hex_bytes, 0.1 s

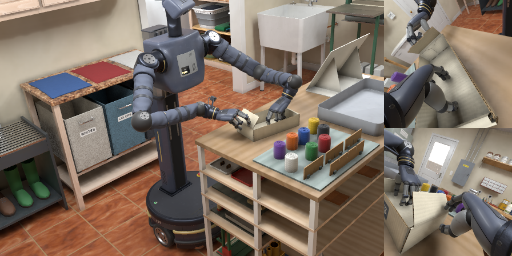R 169 898 1750, 64 76 -7, 67 -60 -43, 40, tips 15 18 125, 24 72 125, 6 75 125, -10 40 66, -21 39 59. L 342 957 1868, 0 100 -2, 87 0 49, 64, tips 15 -5 124, 24 -82 124, 6 -88 124, -10 -40 65, -21 -39 59. Base. Camera 973, -4 45 89, 100 9 0

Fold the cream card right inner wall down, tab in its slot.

81182681284786072292A8008008007F880C80B8008008008008008008008008008008008008008008005A4800800800800800800800800800800800800800800800800800800
